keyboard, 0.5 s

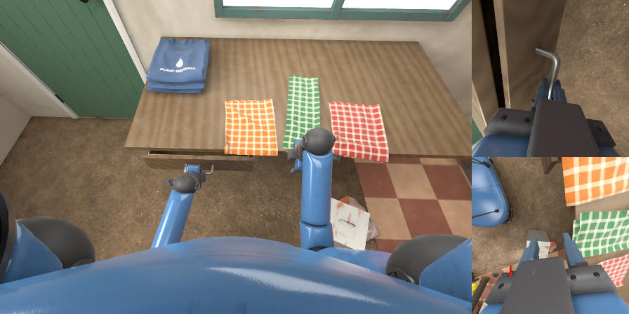R 217 677 340, 1 98 21, 4 -21 98, 50. L -163 835 370, 2 82 57, -2 58 -82, 12. Base. Camera 1545, 0 88 47, 100 0 0

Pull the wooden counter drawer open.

L> a2 s60 x12 B -1 0 0.0
